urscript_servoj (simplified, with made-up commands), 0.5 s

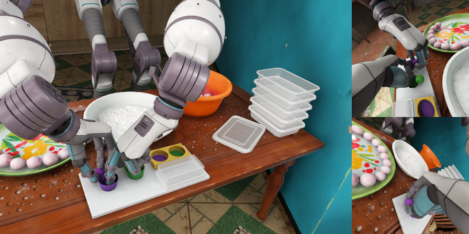R joints 79 31 -38 52 84 -90 -127, 791 -313 34, 18 12 -98, -58 82 -1, 18, tips 21 38 153, 34 77 155, 9 77 155. L joints 96 -10 -74 28 79 -58 -45, 827 -219 42, -14 18 -97, -23 95 21, 0, tips 44 -96 117, 40 -136 150, 7 -50 81. Torso joints 266. Camera 1280 -424 504, -71 46 -53, 49 87 9
right: servoj([1.3737, 0.5393, -0.6713, 0.9010, 1.4574, -1.5778, -2.2153])
right: rq_move(215)
right: set_thumb([0.021, 0.038, 0.153])
right: set_index([0.034, 0.077, 0.155])
right: set_middle([0.009, 0.077, 0.155])
left: servoj([1.6815, -0.1756, -1.2857, 0.4883, 1.3832, -1.0038, -0.7814])
left: rq_move(255)
left: set_thumb([0.044, -0.096, 0.117])
left: set_index([0.040, -0.136, 0.150])
left: set_middle([0.007, -0.050, 0.081])
set_torso([0.266])

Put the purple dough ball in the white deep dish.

right: servoj([1.3736, 0.5393, -0.6712, 0.9008, 1.4572, -1.5770, -2.2159])
right: rq_move(217)
right: set_index([0.034, 0.078, 0.155])
right: set_middle([0.009, 0.077, 0.154])
left: servoj([1.6822, -0.1773, -1.2865, 0.4857, 1.3821, -1.0047, -0.7811])
left: set_thumb([0.045, -0.096, 0.117])
left: set_index([0.040, -0.137, 0.150])
